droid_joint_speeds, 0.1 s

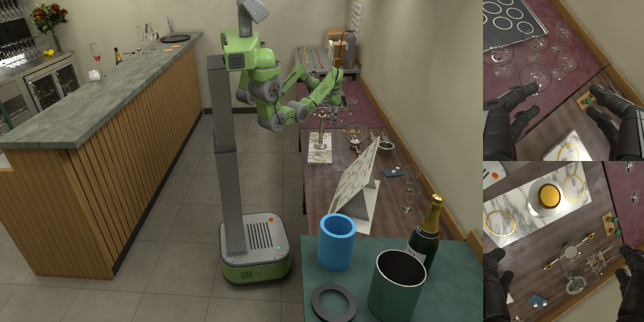R joints -34 12 60 46 46 -125 30, 546 128 252, 22 19 -96, 63 72 29, 126, tips 18 -85 140, 18 82 141, -18 83 141, -18 -82 141. L joints 37 -19 71 64 41 -87 124, 565 478 251, 68 18 -71, 56 -75 35, 70, tips 18 43 147, 18 -43 147, -18 -43 147, -18 43 147. Torso joints 743. Base. Camera -113 -1488 1022, 4 85 -53, 99 -10 -7

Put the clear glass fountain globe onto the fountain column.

[0.18, -0.43, -0.21, 0.76, -0.22, 0.60, -1.50, 0.00, 0.000, 0.000, 0.000, 0.000, 0.000, 0.000, 0.000, 0.000, 0.000, 0.000, 0.000, 0.000, 0.00, -0.01, 0.00, 0.00, 0.00, 0.00, 0.00, 0.44, 0.000, 0.000, 0.000, 0.000, 0.000, 0.000, 0.000, 0.000, 0.000, 0.000, 0.000, 0.000, 0.000, 0.000, 0.000, 0.00]
